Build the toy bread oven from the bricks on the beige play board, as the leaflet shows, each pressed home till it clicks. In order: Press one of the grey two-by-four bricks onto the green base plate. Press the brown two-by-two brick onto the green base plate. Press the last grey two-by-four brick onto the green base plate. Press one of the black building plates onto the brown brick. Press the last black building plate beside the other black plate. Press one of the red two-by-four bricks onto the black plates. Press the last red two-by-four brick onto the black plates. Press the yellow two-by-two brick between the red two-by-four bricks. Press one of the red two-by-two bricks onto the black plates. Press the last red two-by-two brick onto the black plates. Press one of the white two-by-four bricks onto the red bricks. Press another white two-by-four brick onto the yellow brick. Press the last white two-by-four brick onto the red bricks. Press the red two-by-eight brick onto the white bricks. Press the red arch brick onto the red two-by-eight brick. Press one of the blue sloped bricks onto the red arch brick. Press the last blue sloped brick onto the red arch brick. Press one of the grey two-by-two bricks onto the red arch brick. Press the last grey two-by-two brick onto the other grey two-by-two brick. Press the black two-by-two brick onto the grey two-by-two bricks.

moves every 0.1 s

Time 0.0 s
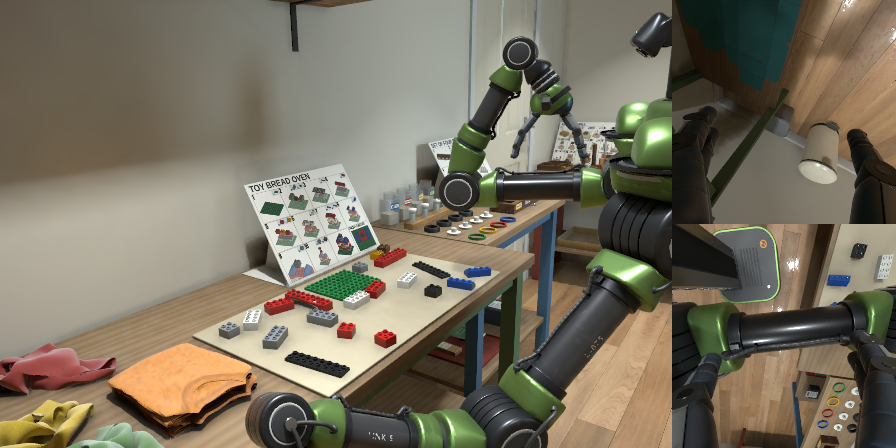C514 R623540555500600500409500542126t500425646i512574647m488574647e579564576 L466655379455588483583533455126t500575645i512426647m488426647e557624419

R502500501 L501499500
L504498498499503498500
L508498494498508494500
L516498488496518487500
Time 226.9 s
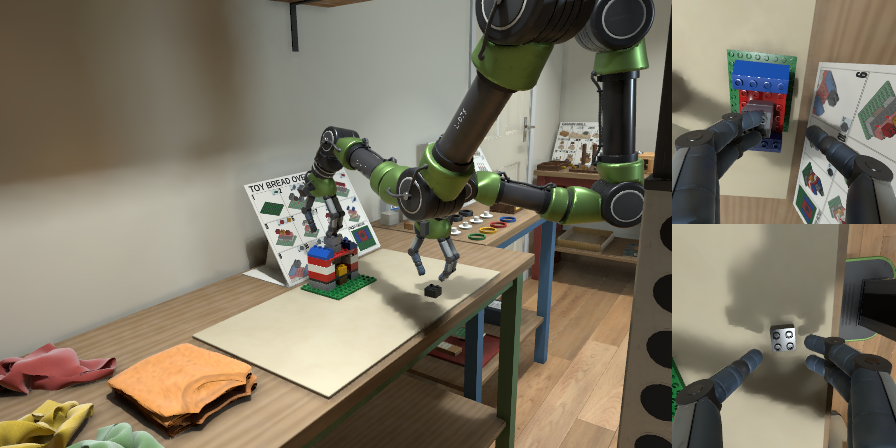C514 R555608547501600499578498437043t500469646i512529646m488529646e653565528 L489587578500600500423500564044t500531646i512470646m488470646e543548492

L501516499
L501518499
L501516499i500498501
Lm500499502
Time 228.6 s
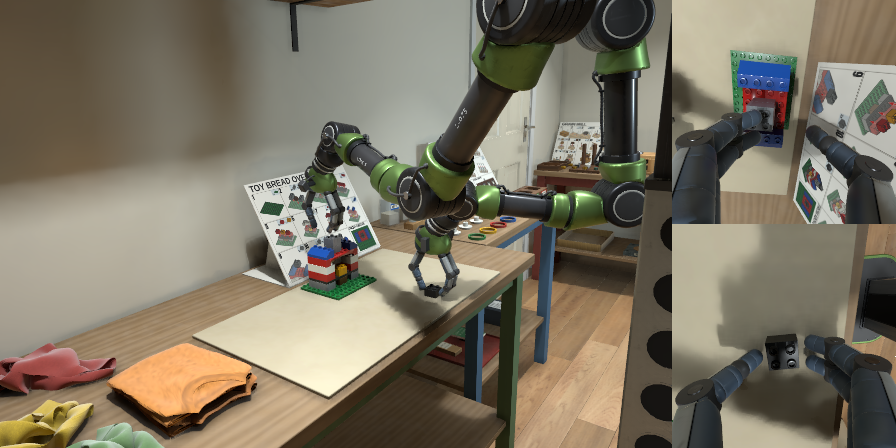C514 R555618547501600499578498437043t500469646i512529646m488529646e654565528 L489584578500600500423500564045t500531646i512469647m488469647e543547493

hold
hold
hold
Rt500505500i500495500m500496500
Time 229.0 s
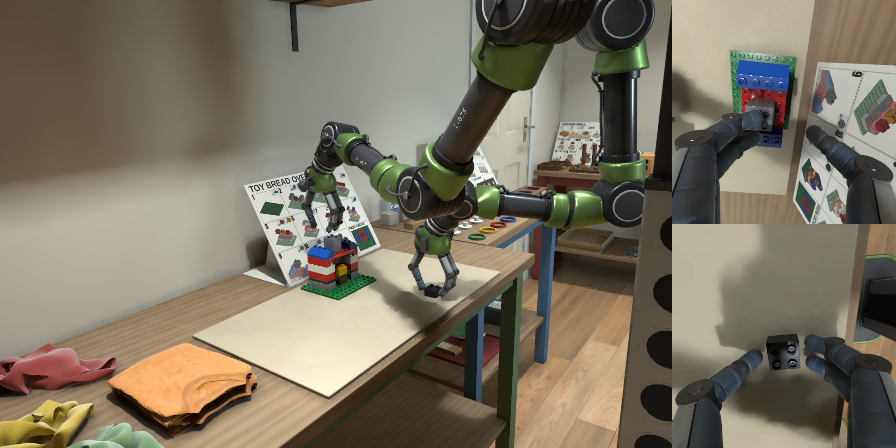C514 R555618547501600499578498437042t500470646i512529646m488529646e654565528 L489584578500600500423500564045t500531646i512470647m488469647e543547493

hold
Rt500505500m500496500
Rt500505500i500495500m500496500
Rt500505500i500496500m500496500
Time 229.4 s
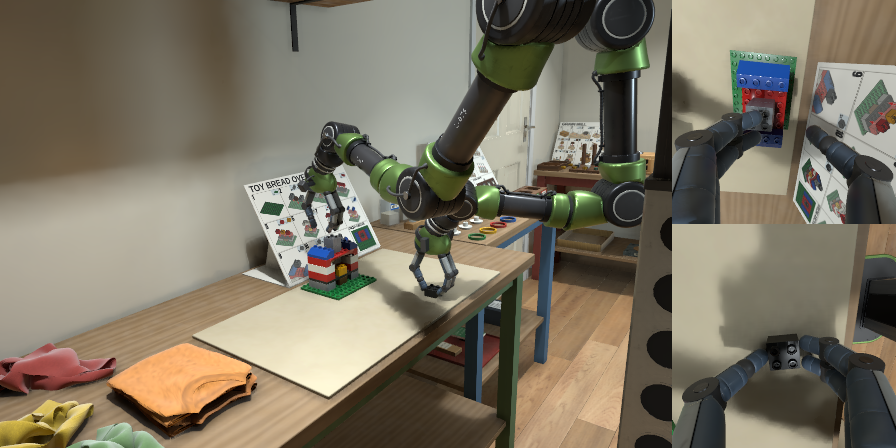C514 R555618547501600499578498437031t500476646i512523646m488524646e654565527 L489584578500600500423500564045t500531646i512470647m488469647e543547493

Rt500505500i500496500m500496500
Rt500501500i500501500m500496500
Rt500504498i500497499m500498499
Rt500510496i500492498m500494498
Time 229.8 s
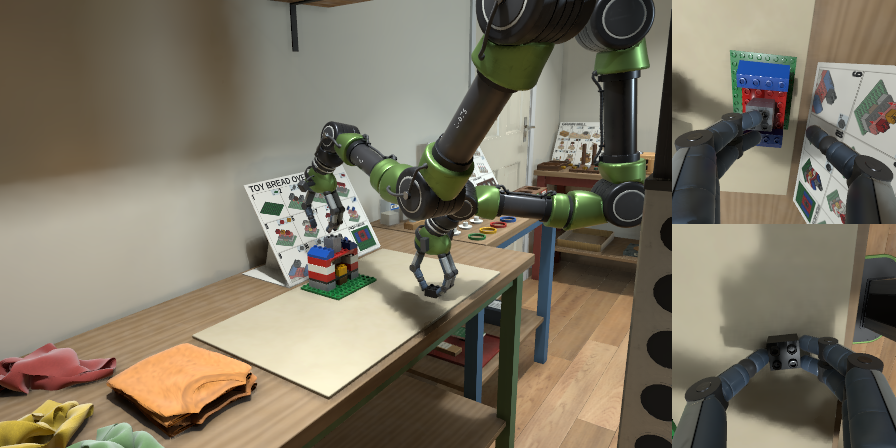C514 R555618547501600499578498437028t500477645i512523647m488523646e654565528 L489584578500600500423500564045t500531646i512470647m488469647e543547493

Rt500516494i500487496m500489497
Rt500516494i500487496m500488496 L500497498502497501500
Ri500487496 L498493495505491503500
L496491491511481506500
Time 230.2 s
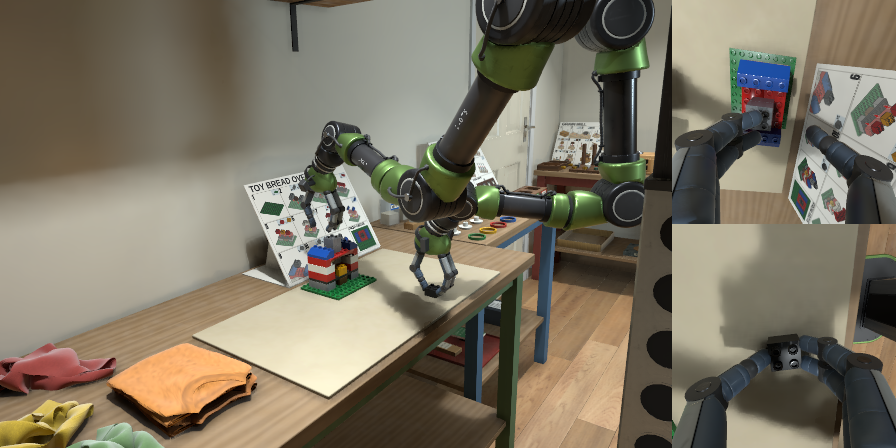C514 R555618547501600499578498437026t500479645i512522646m488523646e654565528 L488583578499600502421498562045t500531646i512470647m488469647e544548492

L493490486518469509500
L492492482523460508500
L490493480525454506500
R500495500 L488495480526451502500
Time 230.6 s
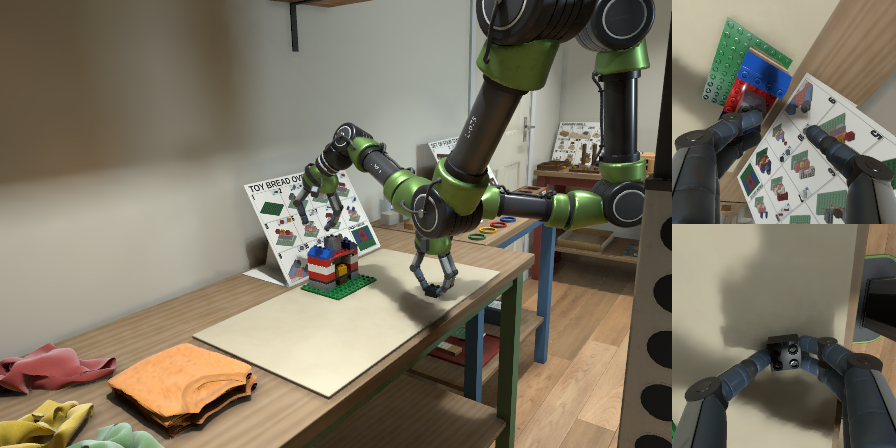C514 R555618547501600499578498437026t500479645i512522646m488523646e654565528 L485580572485596524403481516045t500531646i512470647m488469647e549554484

R500487500 L487496480526450499500
R494471502 L486497480526450495500
R486454505 L486496479527450492500
R474443509499500499500 L486497479527451490500
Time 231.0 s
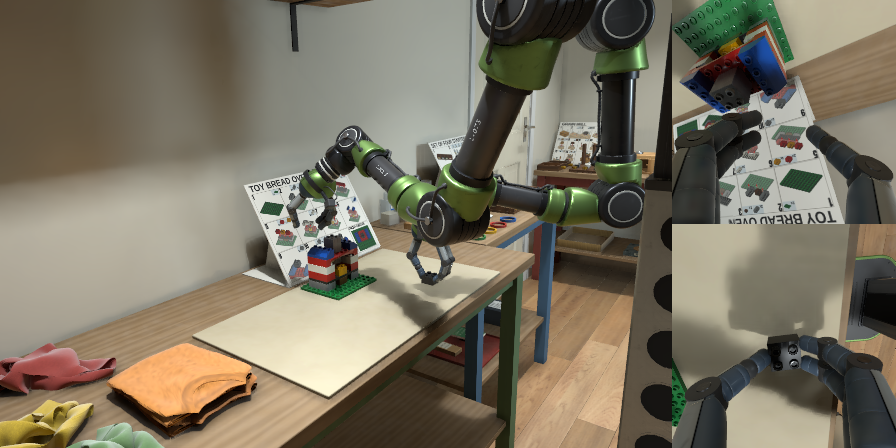C514 R552608549501600499578498437026t500479645i512522646m488523646e651565528 L480579566473587540411493456045t500531646i512470647m488469647e551556480

R463441513 L486498479527452488500
R452446517 L486499479528453485500
R445453520499501499500 L485499479528454483500
R439460523 L486499479528455481500
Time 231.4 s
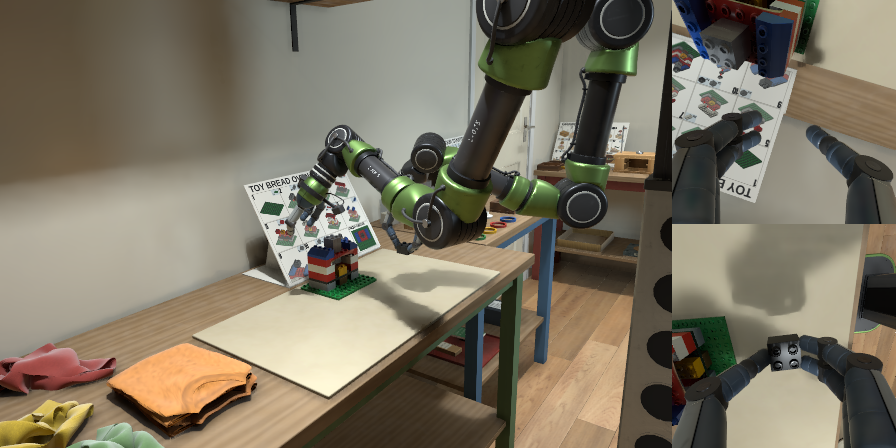C514 R536591555503600498577497437026t500479645i512522646m488523646e631565530 L474579560464579550447527419045t500531646i512470647m488469647e549557478

R436465524 L486499479528455480500
R433471526500501499500 L486499479528455479500
R431477526 L486499478528456479500
R430484526 L486499478528456479500
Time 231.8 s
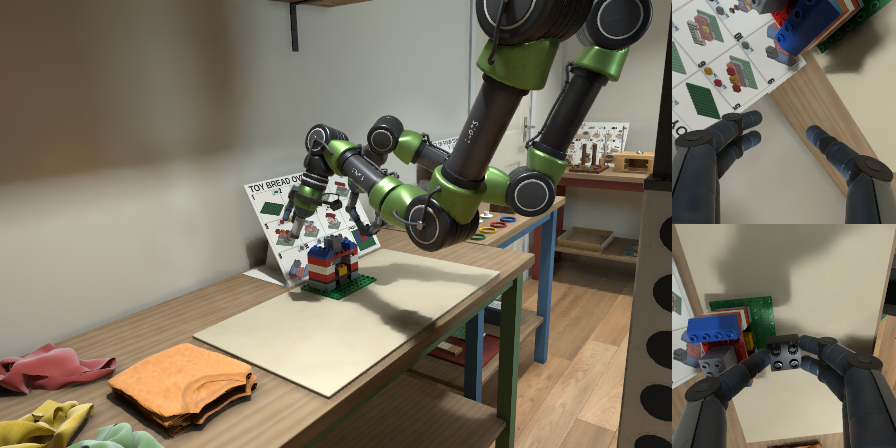C514 R514582565504600497577495436026t500479644i512522646m488523646e606559536 L469579554456572553502560420045t500531646i512470647m488469647e545557475

R430491527500500500500 L486500478528456479500
R441500523t500514495i500486495m500488496 L487500480526459480500
R460508516 L489500483522464482500
R479512508500501501500 L492499487516474486500
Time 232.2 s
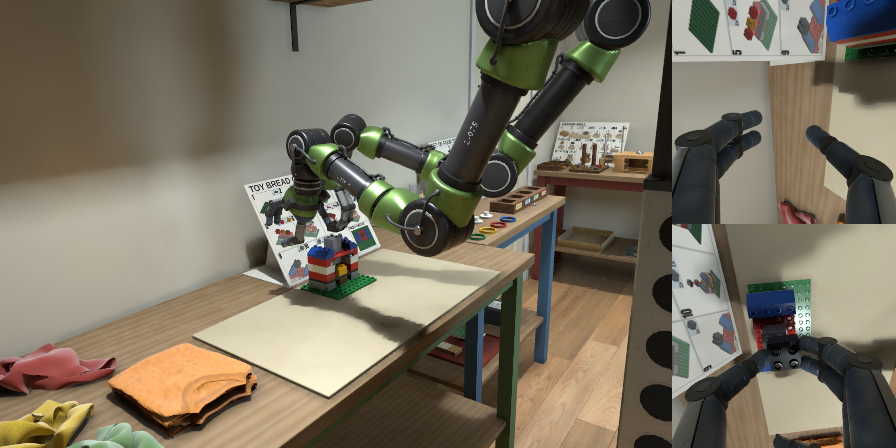C514 R496582572505600497577494436026t500479645i512522646m488522646e588548542 L464579548448569551548572451045t500531646i512470647m488469647e543557472

L497499492509485492500
hold
L501499499501498499500
hold
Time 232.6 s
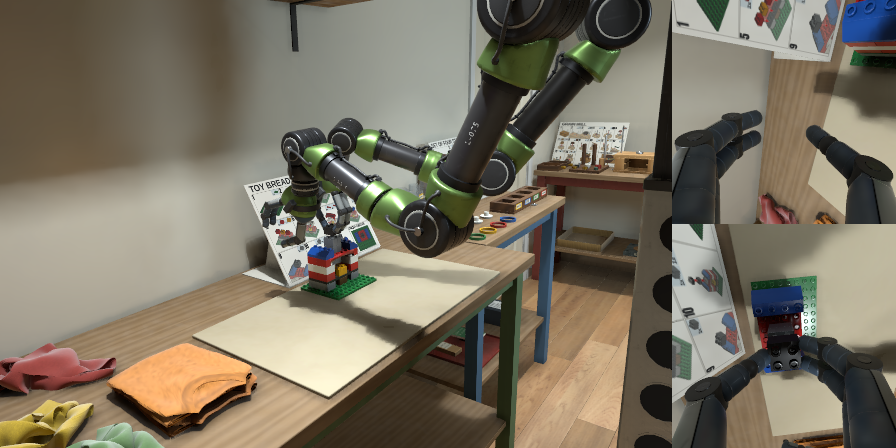C514 R495584573504600497576495435026t500479645i512522646m488522646e587547542 L463579546447569549556572459045t500531646i512470647m488469647e542557470

hold
R501500500
hold
L502499500
R502499501 L502499501
hold
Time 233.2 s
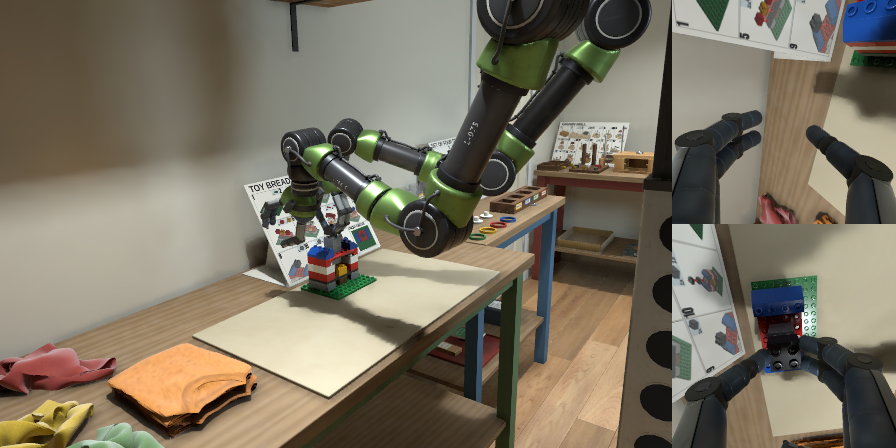C514 R494584573504600497576495435026t500479645i512522646m488522646e587548542 L463579546447569549556572459045t500531646i512470647m488469647e542557470

hold
hold
hold
R501501499
R500502499500501500500
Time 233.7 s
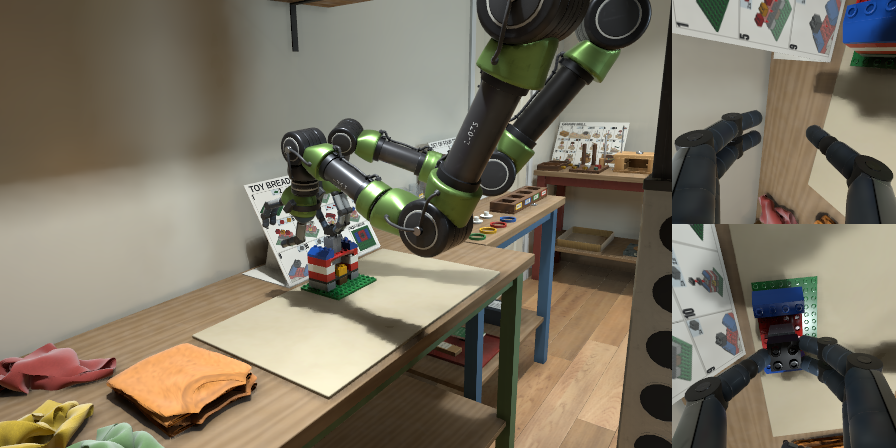C514 R495584573504600497576495435026t500479645i512522646m488522646e587548543 L463579547447569549556572459045t500531646i512470647m488469647e542557471

R500503499
hold
R501502500
R501502500
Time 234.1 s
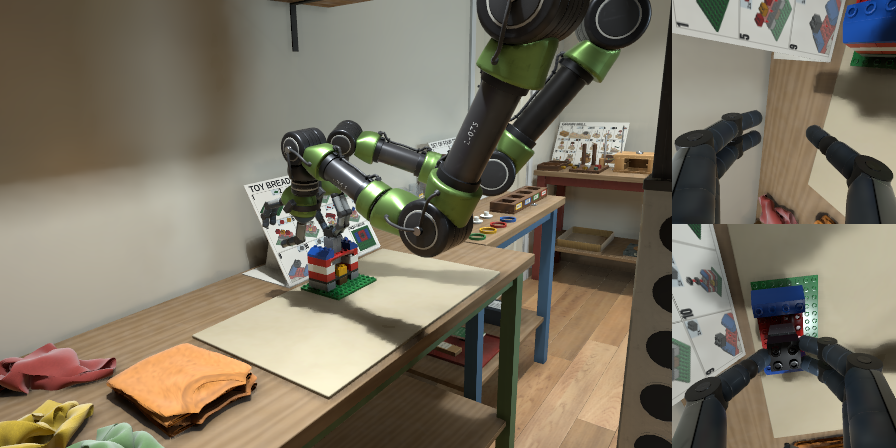C514 R494585573504600496575494435026t500479645i512522646m488522646e587547542 L463579547447569549556572459045t500531646i512470647m488469647e542557471

R502502500
R502502500
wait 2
Rt500510497i500490497m500491497
R501500500t500504499i500497499m500497499
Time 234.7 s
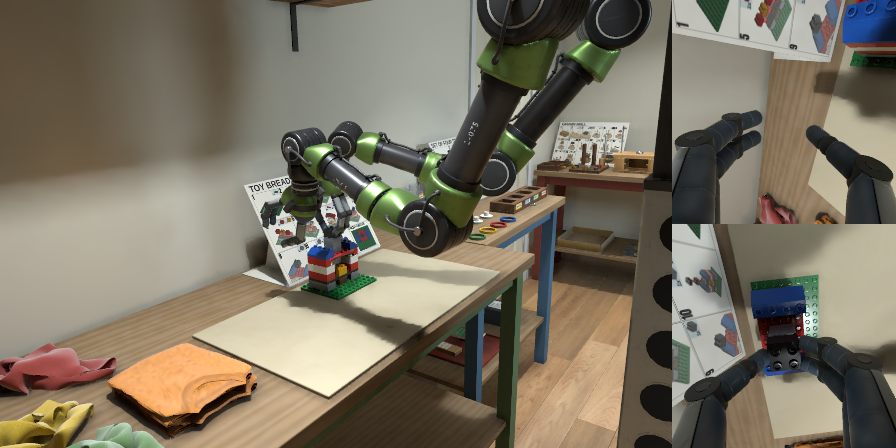C514 R494586573504600497575495435027t500478645i512522646m488523646e587548542 L463579547447569549556572459045t500531646i512470647m488469647e542557471

Rt500499500i500501500m500501500
R501498500t500498500i500502500m500502500
R501492499t500497500i500503500m500503500
R501486500t500496500i500504500m500504500
R498482502t500493500i500506500m500506500
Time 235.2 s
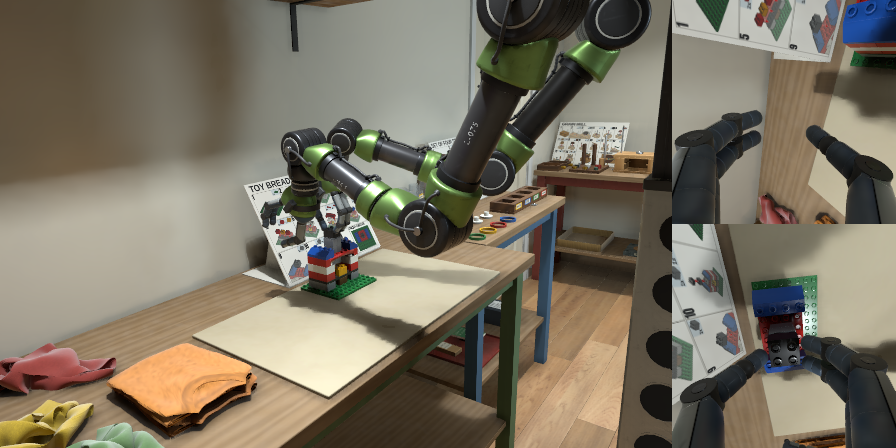C514 R494584573504600497575495435033t500475645i512525646m488526646e587547543 L463579547447569549556572459045t500531646i512470647m488469647e542557471

R494483505501499501500
R488489510502499503500
R484496513503499504500
R487504511503499504500
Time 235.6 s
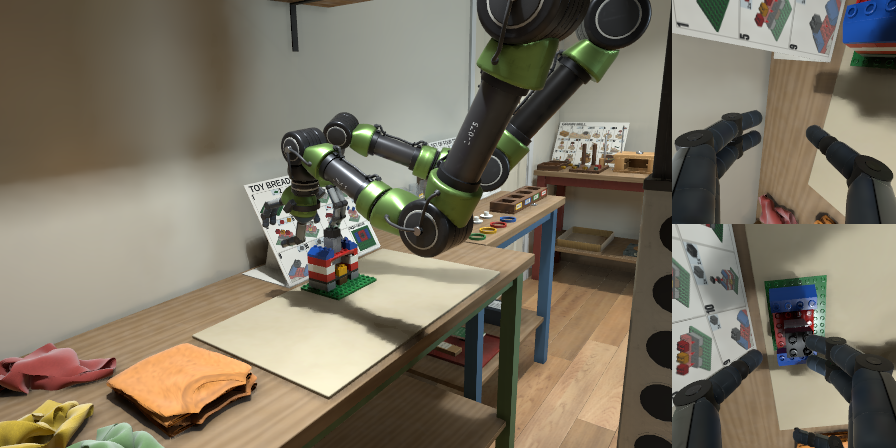C514 R490580577502600499576498435044t500469645i512530646m488530646e584545544 L463579547447569549556572459045t500531646i512470647m488469647e542557471

R493510506t500499501m500500501
R498513502
R501514500
R502516499i500501501
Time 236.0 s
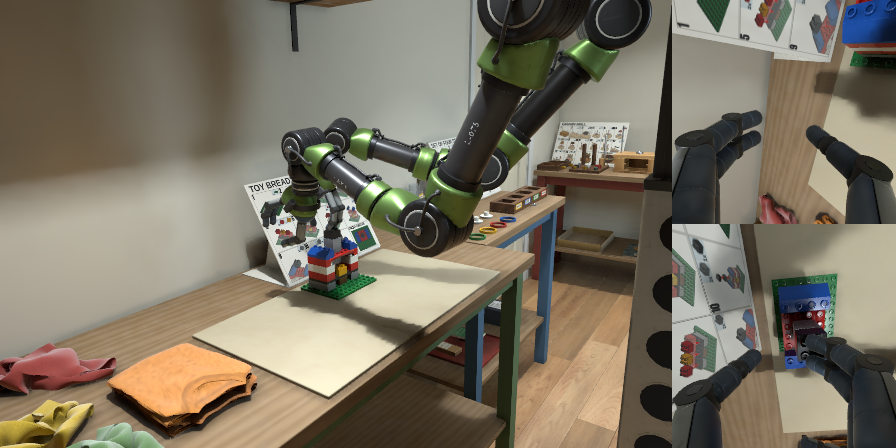C514 R489583578500600500577500436044t500468646i512530646m488529646e584545544 L463579547447569549556572459045t500531646i512470647m488469647e542557471

R502517500m500502500
hold
R502516500i500502502
Ri500503502m500503502
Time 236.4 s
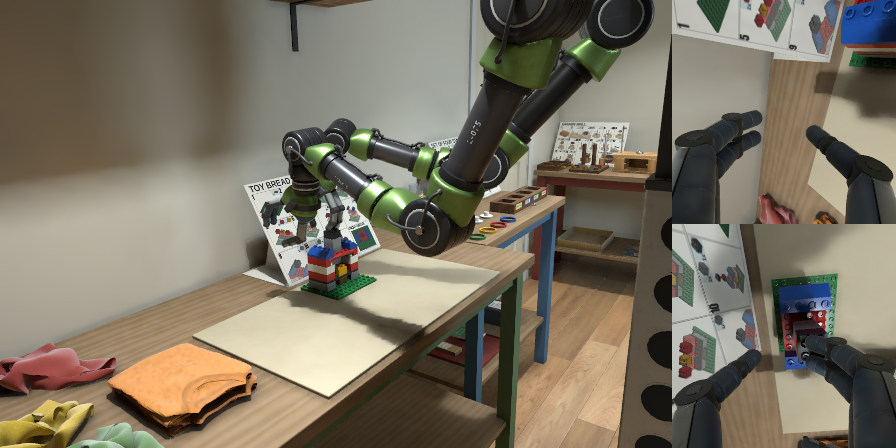C514 R488583578501600500577499436044t500468646i512529645m488529645e583544545 L464579546447569549556572459045t500531646i512470647m488469647e542557471

Ri500503503
R503516499m500503503
hold
R503510499m500503503
R503501499i500503503
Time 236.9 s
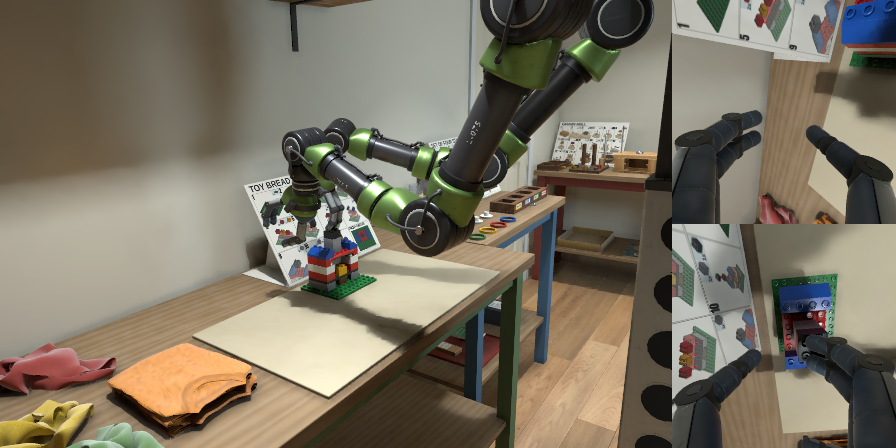C514 R488583578501600499577499436044t500468646i512530646m488529646e583544545 L463579546447569549556572459045t500531646i512470647m488469647e542557471

R503493499
R503487499m500504502
R511477502
R526466509i500500499m500500499
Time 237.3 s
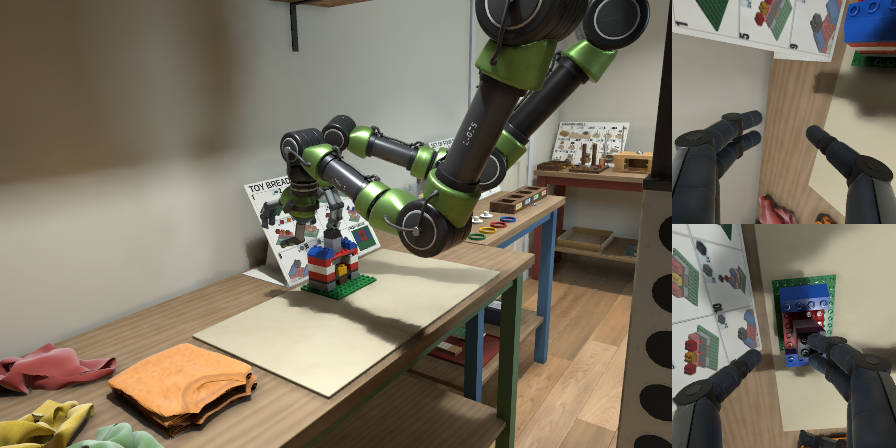C514 R488581578501600500577499436047t500468646i512533648m488533648e584545544 L463579547447569549556572459045t500531646i512470647m488469647e542557471

R542463517i500498499m500498499
R554468523i500498499m500498499
R561476527i500499499m500499499
R564484529m500499499
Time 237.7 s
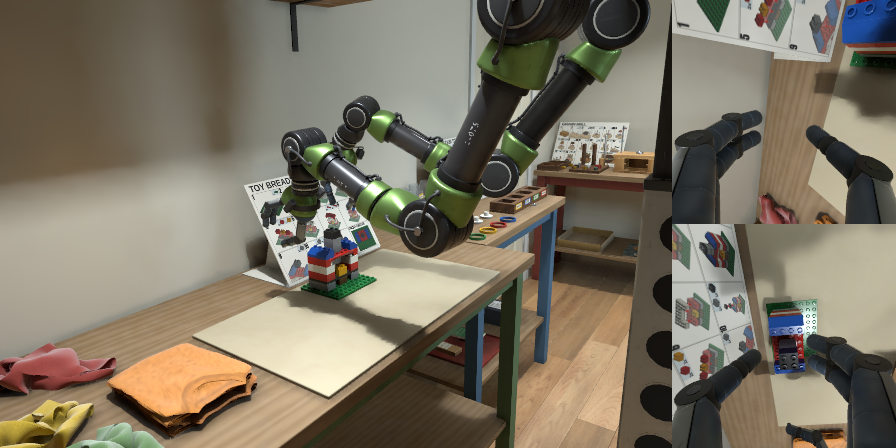C514 R504569584499600500577501436046t500468646i512531647m488531647e592550546 L463579547447569549556572459045t500531646i512470647m488469647e542557471

R559490527
R548496521
R533499513
R518501507
